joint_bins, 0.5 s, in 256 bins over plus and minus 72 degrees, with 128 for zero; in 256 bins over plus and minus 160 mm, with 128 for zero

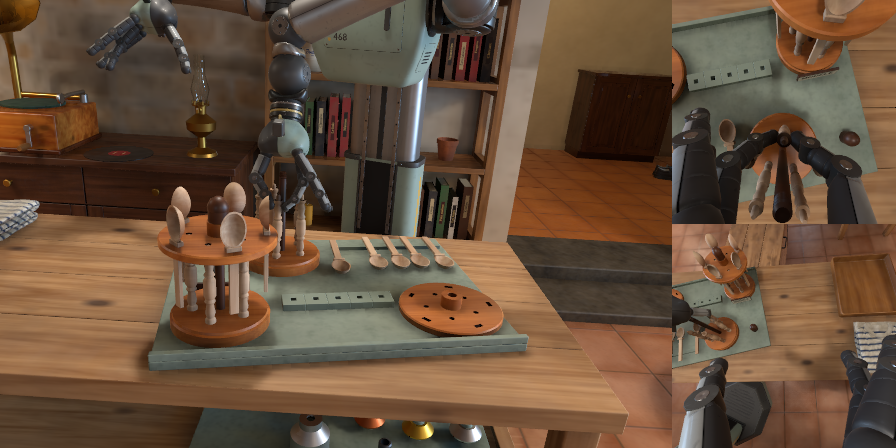R joints 102 79 -80 128 -74 0 -152, 522 -302 355, 52 25 -81, 42 -91 -1, 126, tips 0 -76 145, 23 103 129, 0 74 147, -23 103 129. L joints 102 5 -118 94 -70 -12 -74, 581 33 146, 38 14 -92, 30 -95 -2, 10, tips 0 15 144, 23 -87 141, 0 -13 147, -23 -87 141. Torso joints 825. Base. Camera 1376 484 451, -86 -36 -35, -41 91 6

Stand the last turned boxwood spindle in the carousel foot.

128 128 128 128 128 128 128 255 128 128 128 128 128 128 128 128 128 128 128 128 127 128 128 127 129 127 128 0 128 128 128 128 128 128 128 128 128 128 128 128 128 128 128 128
